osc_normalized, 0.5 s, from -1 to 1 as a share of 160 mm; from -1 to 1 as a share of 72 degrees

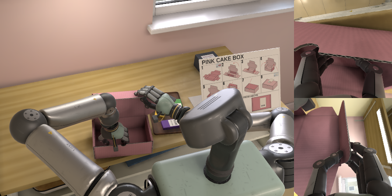R 573 37 1093, 76 65 8, -10 0 100, 0, tips 0 -7 142, 23 15 146, 0 8 146, -23 1 145. L 537 159 884, 26 -13 -96, 17 98 -9, 48, tips 0 33 145, 23 -32 146, 0 -33 147, -23 -33 147. Base. Camera -328 332 1920, 70 -25 -67, -31 -95 3

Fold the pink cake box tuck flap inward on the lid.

[0.017, -0.001, -0.166, -0.040, -0.452, -0.074, 0.99, 0.000, 0.000, 0.000, 0.000, 0.038, 0.019, 0.000, 0.000, 0.000, 0.000, -0.034, -0.024, 0.001, 0.002, -0.001, 0.000, 0.000, 0.000, 0.09, 0.000, 0.016, -0.002, 0.000, 0.000, 0.000, 0.000, 0.000, 0.000, 0.000, 0.000, 0.000, 0.000, 0.000, 0.000]
